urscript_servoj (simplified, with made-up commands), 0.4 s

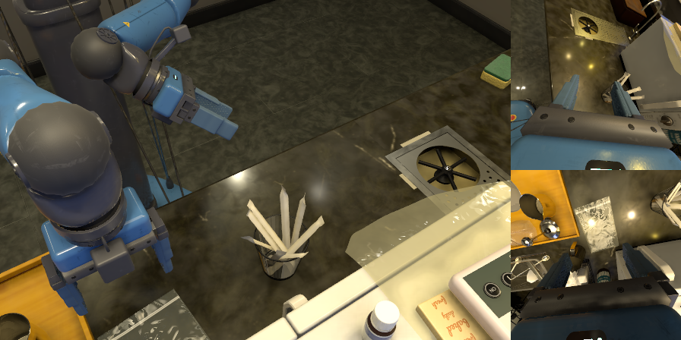R joints -10 38 76 0 -114 10, 627 -116 269, 0 0 -100, 0 100 0, 94. L joints -45 -4 111 -58 -109 -75, 410 135 222, 45 68 -58, 89 -32 32, 60. Torso joints 845. Camera 930 -113 768, -56 33 -76, 51 86 0
right: servoj([-0.1797, 0.6604, 1.3350, -0.0001, -1.9956, 0.1797])
right: rq_move(0)
left: servoj([-0.7927, -0.0689, 1.9320, -1.0100, -1.9035, -1.3015])
left: rq_move(92)
set_torso([0.845])

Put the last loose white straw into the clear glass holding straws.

halt
